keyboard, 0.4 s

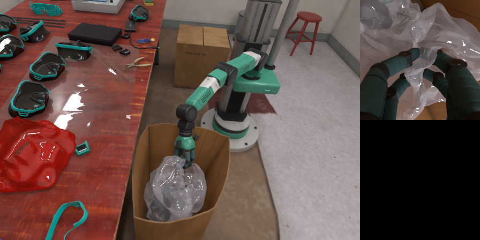R 86 892 611, 2 86 -51, 72 -37 -59, 0, tips 18 -6 147, 18 4 147, -18 9 147, -18 -5 147. Camera 1373, 5 70 71, 100 -8 0

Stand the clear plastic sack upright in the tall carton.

> f12 q1
